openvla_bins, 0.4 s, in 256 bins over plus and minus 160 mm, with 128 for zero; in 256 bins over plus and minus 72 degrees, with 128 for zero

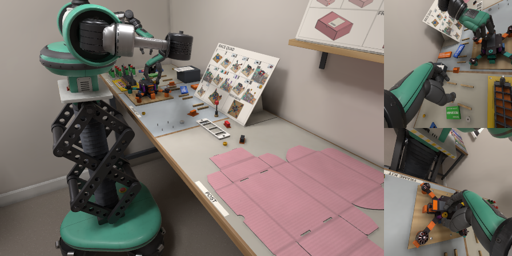R -198 -252 1330, 0 88 47, -100 2 -3, 21, tips 14 29 124, 24 65 125, 6 65 125, -10 40 66, -21 40 59. L -270 -452 1517, 1 88 47, -92 -17 35, 21, tips 15 -22 125, 15 -72 125, 6 -43 74, -10 -40 66, -22 -39 60. Base. Camera 494, -1 -88 -47

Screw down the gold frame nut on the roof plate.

127 128 128 128 71 98 55 128 128 128 128 128 128 128 128 128 128 128 128 128 128 128 128 128 128 128 128 128 57 128 128 128 128 128 128 128 128 128 128 128 128 128 128 128 128 128 128
